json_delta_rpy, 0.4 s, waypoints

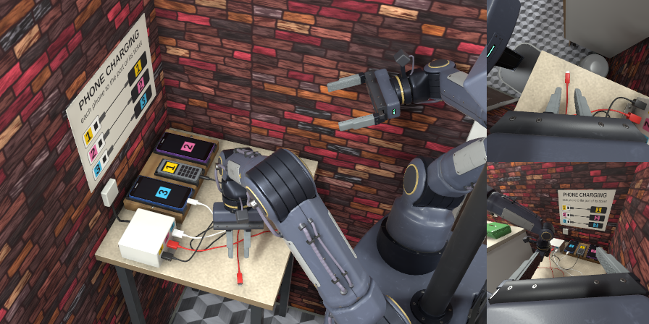R 307 -196 1182, 80 54 -25, 58 -82 7, 110. L 401 87 912, -19 33 -93, 87 50 0, 25. Camera 46 719 1997, 33 -60 -73, -88 -48 0

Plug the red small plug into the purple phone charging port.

{"right": {"position": {"x": 0.0, "y": 0.0, "z": -0.2}}, "left": {"position": {"x": -12.3, "y": 18.4, "z": -34.2}, "rotation": {"roll": 0.0, "pitch": 0.1, "yaw": 2.5}}}
